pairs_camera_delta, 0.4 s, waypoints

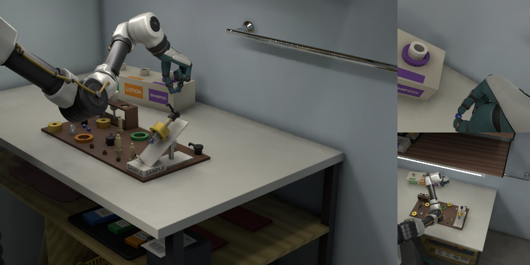R -68 -130 1956, 0 94 35, 84 -19 50, 1, tips 15 34 125, 16 57 126, 6 44 69, -10 40 63, -21 39 56. Base. Camera 1469, 0 -94 -35

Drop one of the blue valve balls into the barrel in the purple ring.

position x=-14 y=-63 z=+70 rotation rx=+0.5 ry=-6.0 rz=-2.3 grip=-1 thumb thumb_x=+0 thumb_y=+4 thumb_z=-1 index index_x=+0 index_y=-3 index_z=-1 middle middle_x=+0 middle_y=+0 middle_z=+0 ring ring_x=+0 ring_y=+0 ring_z=+0 little little_x=+0 little_y=+0 little_z=+0 | base forward=+0 left=+0 turn_left=+0.0
